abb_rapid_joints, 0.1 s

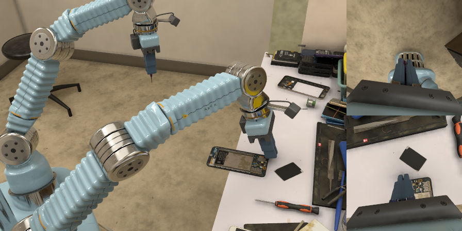R joints -6 34 0 53 -35 82 -130, 649 -311 26, 24 -24 -94, -71 -70 -1, 3. L joints -15 31 31 54 -32 111 -155, 498 81 117, 0 0 -100, -18 -98 0, 7. Torso joints 236. Camera 166 -832 695, 31 72 -62, 90 -44 -6
T_ROB_R: MoveAbsJ [-6.5,33.6,-0.3,52.8,-34.8,82.1,-129.8], vmax, fine, tool0;
T_ROB_R: g_MoveTo 2.5;
T_ROB_L: MoveAbsJ [-14.8,31.1,31.2,54.0,-32.0,110.7,-154.7], vmax, fine, tool0;
T_ROB_L: g_MoveTo 7.4;
Set_torso [236.3];

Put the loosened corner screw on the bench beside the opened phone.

T_ROB_R: MoveAbsJ [-6.6,33.9,-0.3,51.5,-34.8,83.1,-130.2], vmax, fine, tool0;
T_ROB_R: g_MoveTo 5.9;
T_ROB_L: g_MoveTo 0.0;
